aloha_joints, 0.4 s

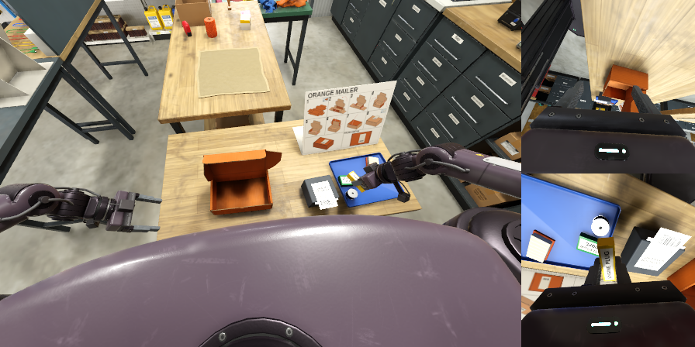R joints 75 99 -112 112 -39 -7 74, 340 -436 133, 25 10 -96, -39 92 -1, 24. L joints 83 92 -118 106 -49 32 21, 310 319 173, -3 -67 -74, 99 9 -12, 90. Torso joints 872. Base. Head -9 63. Camera 115 -10 763, 45 -7 -89, -15 -99 0
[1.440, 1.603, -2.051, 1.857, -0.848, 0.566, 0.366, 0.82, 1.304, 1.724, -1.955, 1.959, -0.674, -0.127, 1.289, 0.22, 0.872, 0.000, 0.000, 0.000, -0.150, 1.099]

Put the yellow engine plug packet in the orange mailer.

[1.440, 1.602, -2.051, 1.856, -0.848, 0.567, 0.366, 0.82, 1.259, 1.545, -1.941, 2.169, -0.686, -0.422, 1.696, 0.10, 0.872, 0.000, 0.000, 0.000, -0.151, 1.099]
